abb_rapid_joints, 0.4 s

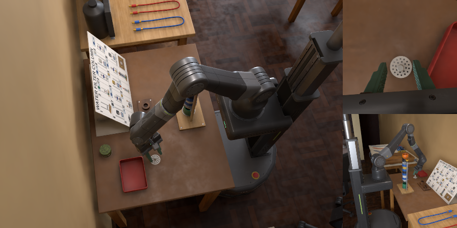R joints -13 57 83 31 52 51, 517 137 59, -21 37 -91, 87 50 0, 44. Torso joints 458. Base. Camera 579 608 1499, -11 -42 -90, -98 19 3
MoveAbsJ [-12.5,57.3,82.8,30.8,51.9,50.9], vmax, fine, tool0;
g_MoveTo 44.4;
Set_torso [457.7];
Set_base [0.0,0.0,0.0];

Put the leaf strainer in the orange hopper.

MoveAbsJ [-12.5,59.8,82.2,31.7,50.2,49.6], vmax, fine, tool0;
Set_base [-0.2,0.1,0.0];
